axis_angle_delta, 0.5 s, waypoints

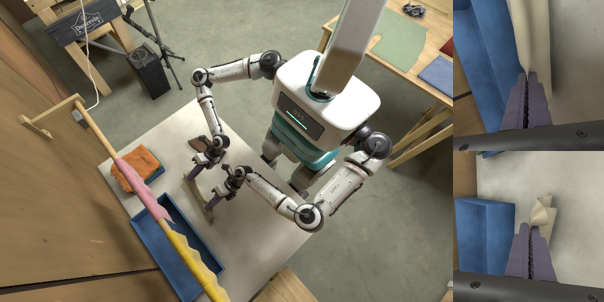R 557 -198 83, 72 -8 -69, -68 7 -73, 2. L 575 -29 82, 73 -7 -68, -68 8 -73, 2. Base. Camera 611 214 1152, -24 -35 -91, -78 62 -4

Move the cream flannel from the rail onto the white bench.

right position: -3.7 0.5 -2.4; rotation: -0.09 -1.00 0.00 2.0; gripper: 0.0
left position: -3.7 0.4 -2.4; rotation: -0.07 -1.00 0.01 2.0; gripper: 0.0
base: 0.0 0.0 0.0
